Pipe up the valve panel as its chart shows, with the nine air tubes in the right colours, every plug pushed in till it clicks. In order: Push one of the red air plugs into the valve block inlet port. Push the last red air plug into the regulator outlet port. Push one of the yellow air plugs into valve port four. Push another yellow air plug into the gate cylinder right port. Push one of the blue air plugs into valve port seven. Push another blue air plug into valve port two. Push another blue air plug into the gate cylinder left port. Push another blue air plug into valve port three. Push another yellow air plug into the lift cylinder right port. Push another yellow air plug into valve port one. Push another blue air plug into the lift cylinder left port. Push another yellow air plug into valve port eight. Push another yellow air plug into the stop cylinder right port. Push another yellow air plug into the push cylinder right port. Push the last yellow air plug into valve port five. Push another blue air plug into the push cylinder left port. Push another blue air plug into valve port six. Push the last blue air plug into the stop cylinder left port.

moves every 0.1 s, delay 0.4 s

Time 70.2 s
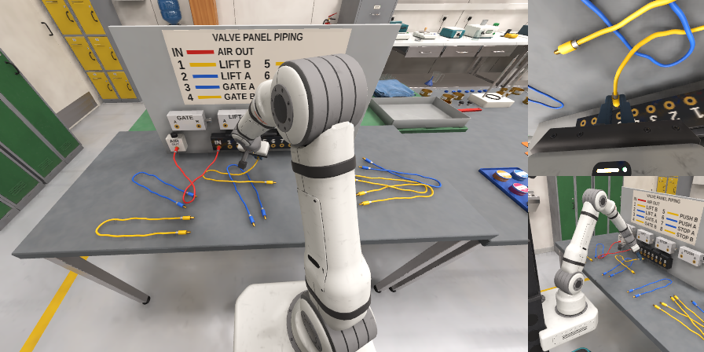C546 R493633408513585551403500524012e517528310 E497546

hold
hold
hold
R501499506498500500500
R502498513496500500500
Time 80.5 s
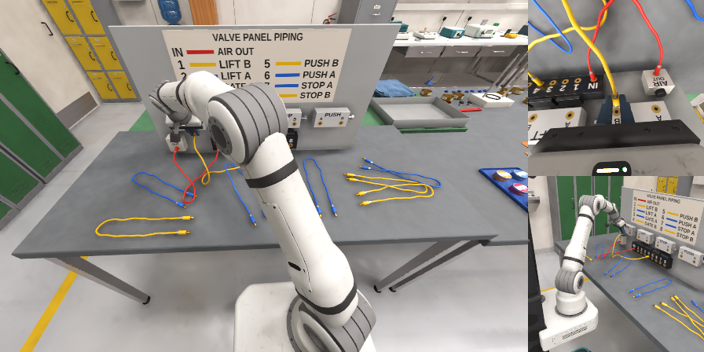C546 R431607412497584553400500495012e494538313 E497546

R500499508
R500500508
R500500509
R499500509
R499500511
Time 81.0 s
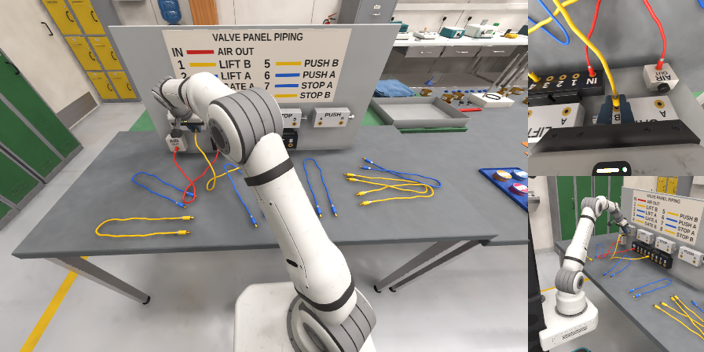C546 R431607417498585553400500496012e493541316 E497546

R499500510
R499500510
R499500508
R499500504
R499500501
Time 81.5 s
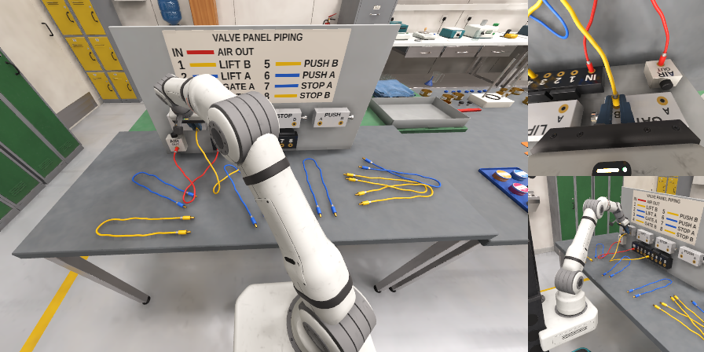C545 R431607421498586552400501496012e492544320 E497546

R499500500
hold
hold
R499500500501500500516
hold
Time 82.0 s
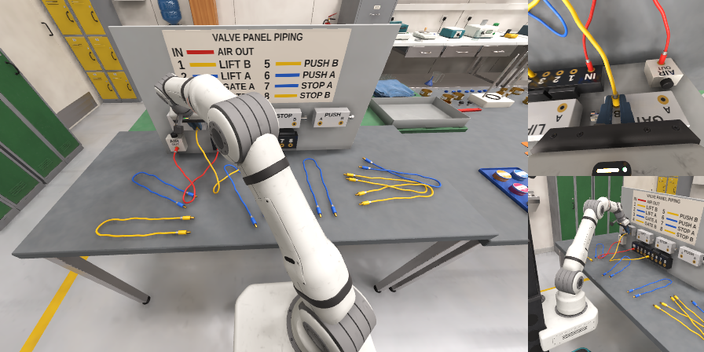C546 R431607421498585552400500496012e492544320 E497546

hold
hold
R501493495500495500500
R501481486500487500500
R504475475500480500500
